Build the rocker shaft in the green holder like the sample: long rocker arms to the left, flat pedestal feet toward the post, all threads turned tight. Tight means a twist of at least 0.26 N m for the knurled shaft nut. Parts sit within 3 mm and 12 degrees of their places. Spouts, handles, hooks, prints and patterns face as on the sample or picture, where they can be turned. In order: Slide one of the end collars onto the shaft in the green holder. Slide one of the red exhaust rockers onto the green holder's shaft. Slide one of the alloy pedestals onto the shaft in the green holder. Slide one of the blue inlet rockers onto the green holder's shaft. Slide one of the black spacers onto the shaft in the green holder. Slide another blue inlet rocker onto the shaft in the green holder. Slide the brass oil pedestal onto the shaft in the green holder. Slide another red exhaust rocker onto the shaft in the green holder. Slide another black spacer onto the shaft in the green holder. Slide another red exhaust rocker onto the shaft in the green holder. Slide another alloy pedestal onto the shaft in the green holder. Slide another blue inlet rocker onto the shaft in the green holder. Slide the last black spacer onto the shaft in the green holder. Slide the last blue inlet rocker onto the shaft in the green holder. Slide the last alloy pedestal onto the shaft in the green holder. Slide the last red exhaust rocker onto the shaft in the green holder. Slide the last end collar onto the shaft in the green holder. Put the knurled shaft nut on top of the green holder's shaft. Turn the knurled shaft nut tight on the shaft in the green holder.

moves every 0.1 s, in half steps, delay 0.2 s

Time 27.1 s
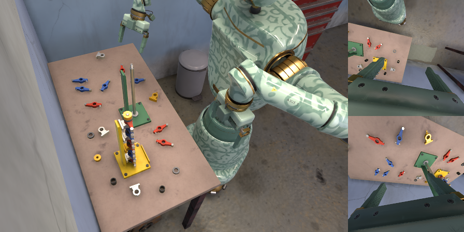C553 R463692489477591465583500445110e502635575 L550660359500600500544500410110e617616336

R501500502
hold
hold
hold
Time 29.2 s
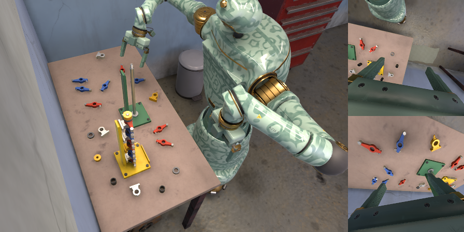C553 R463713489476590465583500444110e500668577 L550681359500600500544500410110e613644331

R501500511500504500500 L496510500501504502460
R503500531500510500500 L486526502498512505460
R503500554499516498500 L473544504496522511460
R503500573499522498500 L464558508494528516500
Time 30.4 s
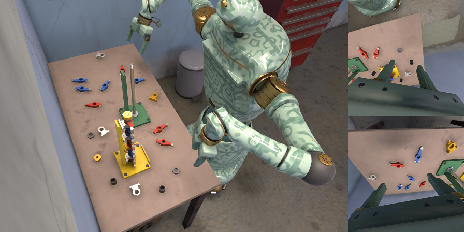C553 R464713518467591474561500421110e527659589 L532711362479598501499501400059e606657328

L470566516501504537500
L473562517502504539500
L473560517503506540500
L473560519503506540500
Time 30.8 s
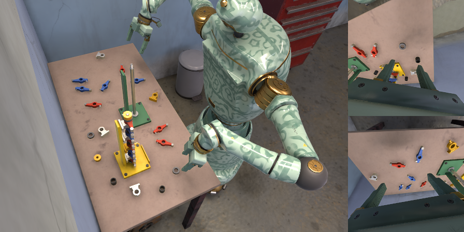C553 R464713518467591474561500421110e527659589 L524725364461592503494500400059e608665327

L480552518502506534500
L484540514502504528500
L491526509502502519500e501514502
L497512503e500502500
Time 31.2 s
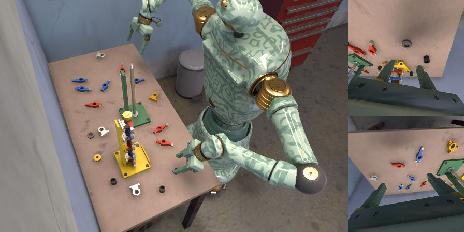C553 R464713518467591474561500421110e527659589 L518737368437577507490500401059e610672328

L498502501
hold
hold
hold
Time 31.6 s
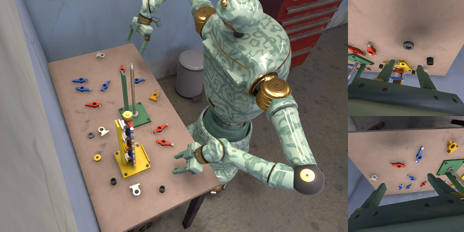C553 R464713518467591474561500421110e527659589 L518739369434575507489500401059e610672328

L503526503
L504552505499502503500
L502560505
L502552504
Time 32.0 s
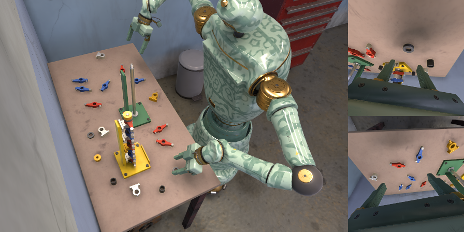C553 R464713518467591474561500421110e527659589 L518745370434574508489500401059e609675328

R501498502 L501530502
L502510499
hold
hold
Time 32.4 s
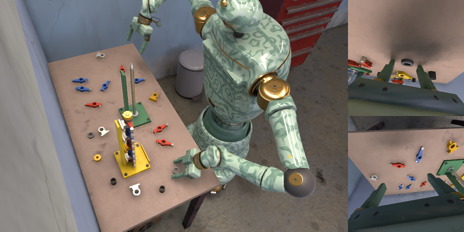C553 R464713518467591474561500421110e527659589 L518752370433574508488500401059e607678328

L500500500
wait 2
L500500500500500500460
L500500500500500500460
L500500500500500500460
L500500500500500500490
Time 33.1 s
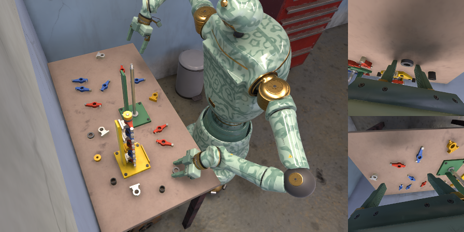C553 R464713518467591474561500421110e527659589 L518752370433574508488500401031e607678328

L500494500500500500490
L500470500500500500490
L497444503500498500500
L482424513500494500500e488474497
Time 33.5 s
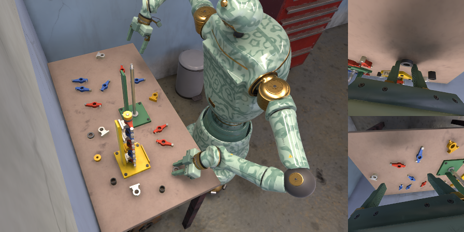C553 R464713518467591474561500421110e527659589 L518750370433574508488500401031e607677328

L460414527500492500500e454472495
L439422541499488498500
L431434551499484498500
L432436558500482500500
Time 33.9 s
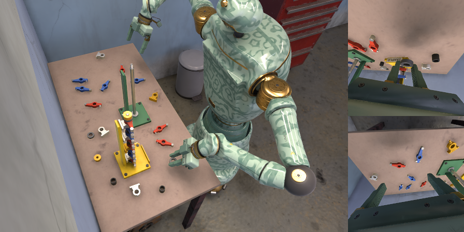C553 R464713518467591474561500421110e527659589 L510733375434575504495500400031e598672327

L440430561502484499500e385464522
L453422561500484500500e394450528
L465418562500484500500e405442537
L473416565501484502500e412432547
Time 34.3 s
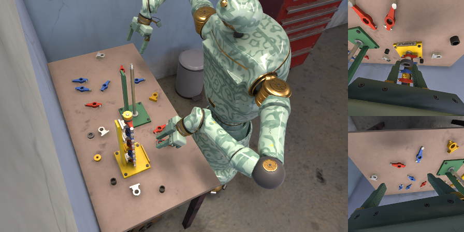C553 R464713518467591474561500421110e527659589 L496716389434575494509500400031e574664331

L473416567501484502500
L470420569501486502500
L465422569500486500500
L465422567500484500500
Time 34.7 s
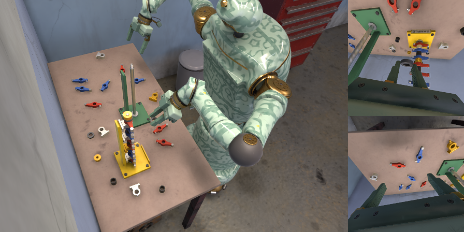C553 R464713518467591474561500421110e527659589 L490699403435575487520500402031e556649343

L465420567501484502500
L466416561501484502500
L470412555500484500500
L473410556500484500500
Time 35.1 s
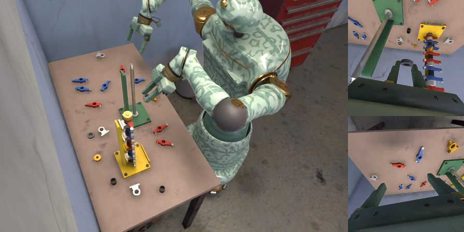C553 R464713518467591474561500421110e527659589 L483684415437574479531500405031e545633361

L472414559501484502500
L463432568501486502500
L454454574501488502500
L457480566
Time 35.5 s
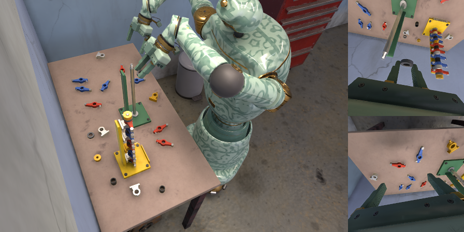C553 R464713518467591474561500421110e527659589 L474665430440575471544500410031e542620380

L467498548499498503500
L482504524
L493502508
hold
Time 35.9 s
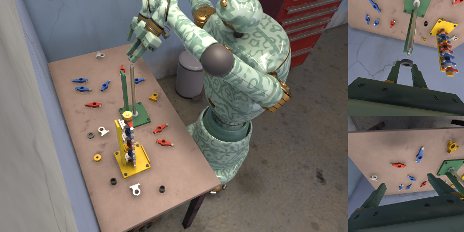C553 R464713518467591474561500421110e527659589 L468664439440574469546500411031e538620393

hold
hold
L502508495
L501516493
L500518491
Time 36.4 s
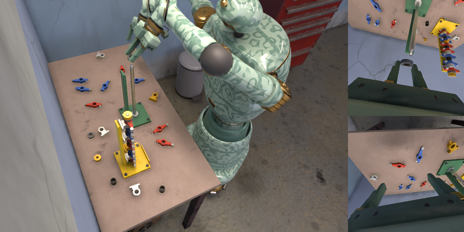C553 R464713518467591474561500421110e527659589 L468665438440574470545500411031e537621393

L501518493499500498500e493514490
L502526495
L501536497
L500544500
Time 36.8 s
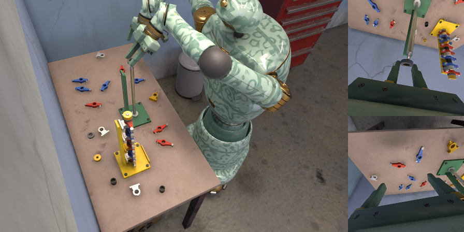C553 R464713518467591474561500421110e527659589 L468670437440574469545500411031e536624391

L503552501
L503570501
L501584502
L501592502
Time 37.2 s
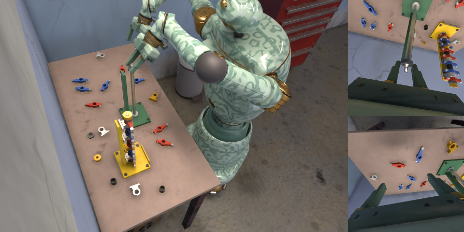C553 R464713518467591474561500421110e527659589 L468682437440574469545500411031e533628391

L503590501
L503574501
L503552501
L503528501
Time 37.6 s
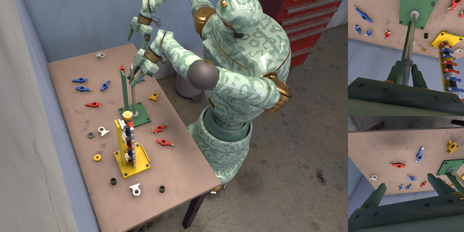C553 R464713518467591474561500421110e527659589 L468699437441574469545500411031e529637391

hold
hold
hold
L503522501
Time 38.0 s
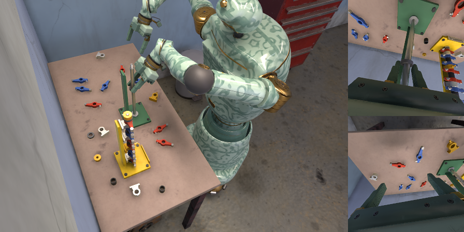C553 R464713518467591474561500421110e527659589 L468704437440574469545500411031e528639392

L503552501e488536499
L503578501
L504594498
L504602500
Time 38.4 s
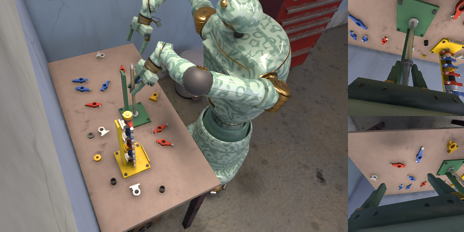C553 R464713518467591474561500421110e527659589 L468714437441574469545500411031e526646392

L504602500
L504598500500500500500e490592498
L504590500e498610486
L505570498e503588488
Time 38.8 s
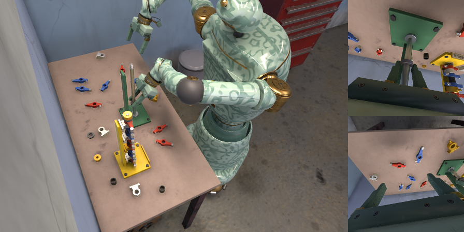C553 R464713518467591474561500421110e527659589 L468736437440574469545500411031e523662394

L506542499e506554493
L506518499e505528496
L506506499
hold
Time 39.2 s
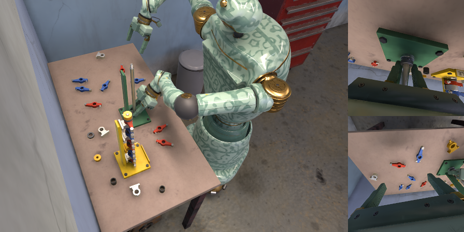C553 R464713518467591474561500421110e527659589 L468747437440574469545500411031e523676392

hold
L506500499501498497525
hold
hold
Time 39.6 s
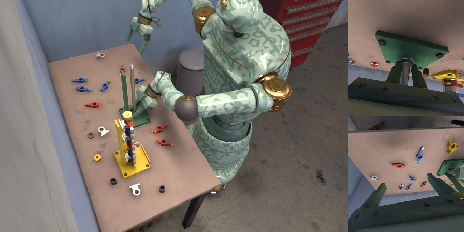C553 R464713518467591474561500421110e527659589 L468747436440574469545500411037e523676392

hold
R498502490502494499500 L511496506
R494504472503486497500 L533490516e501510497
R492512444505478496500 L552482509500502500500e504512480
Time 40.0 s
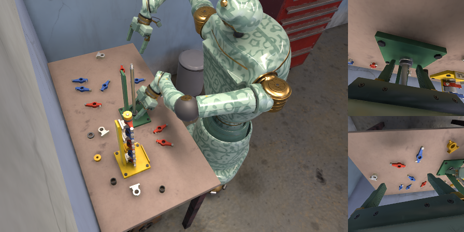C553 R464714516468591474564500423110e526659589 L471747438441574469546500411056e523676392

R495518417505472496500 L566474485501502497500
R504522399502470499500 L562470454502504495500
R513522393500474500500 L547472424502506495500
R522522393498480501500 L535474407503506492500
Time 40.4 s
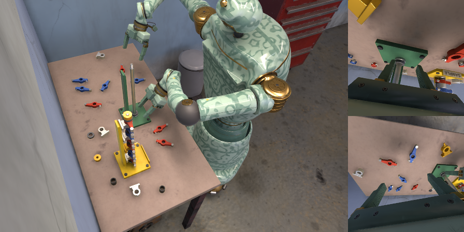C553 R463717501475592471577500436110e508665582 L482742434441576471544500410056e525675384

R524522394496486502500 L530474403503506492500
R529522395495488504500 L532474402503506492500
R533522395494490505500 L535472403503504492500
R537522397493490503500e442536421 L536472405503504492500
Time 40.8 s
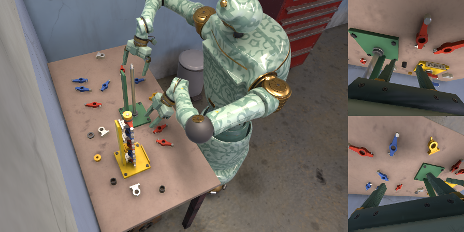C553 R468722478478592466584500446110e491675568 L490737414444579477539500408056e535669361

R540522400493490503500e448534420 L537472404503506492500
R546520402491488504500 L540472405500506491500
R553520405491488504500 L541470407500504491500e598472431
R561518413491488504500 L543470410503504492500e610474437
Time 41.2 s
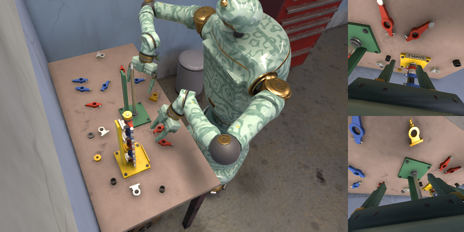C553 R478728453479588459589500454110e479683550 L499730392449584481535500406056e554664342

R571516419489488505500 L547470410503504492500
R575516419489488505500 L550470411502504490500
R569516416487488506500 L551468413502506490500
R557516408487486506500 L554468416501506493500
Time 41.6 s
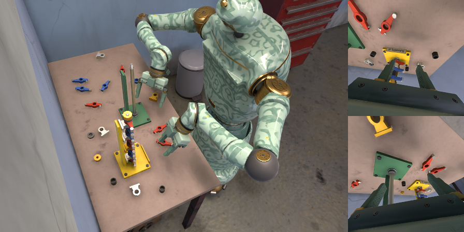C553 R493732435479584450592500462110e475692530 L509723373453587485531500405056e579660330

R548516403486486504500 L559470418501504493500
R543516401486486504500 L565472420501504493500
R536516400486486504500 L568474423501504493500
R529514410488488503500 L575474428
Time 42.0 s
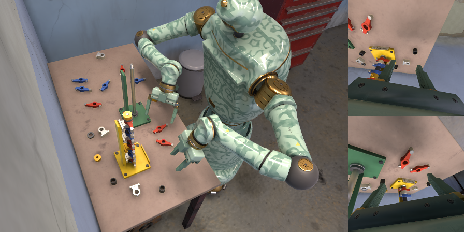C553 R502735416482579442595500470110e477701511 L520718357456589488528500404056e606661327

R522510428490490502500 L580476435500502496500
R512506455 L586482443500504496500
R504504480496498502500 L591486450
L584494462498502496500e588536548
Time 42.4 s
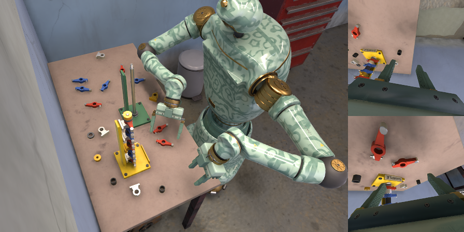C553 R507738400485575436597500477110e481706499 L540713342458590490525501403056e630667333

L570502479e565534541
L544504491499502498500
L519502498
L504500500
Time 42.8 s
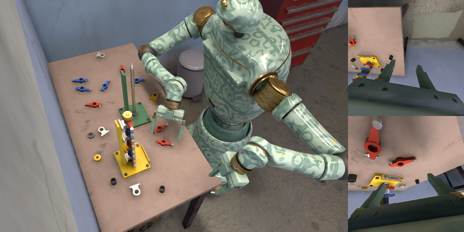C553 R507738400484574435597500477110e481706499 L552713338459591490524500403056e646673342

hold
hold
R500514500
R500534500
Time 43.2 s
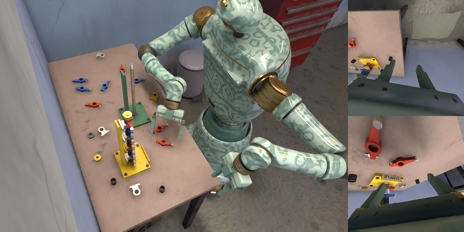C553 R507738400484574435597500477110e481706499 L552713338459591490524500403056e646673342

R502550499e509518509
R502556499499498498500
R500550500
R500536500
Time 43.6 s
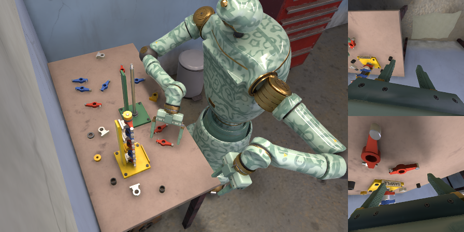C553 R507749400486574435597499478110e483710500 L552713338459591490524500403056e646673342

R500518500
hold
hold
hold
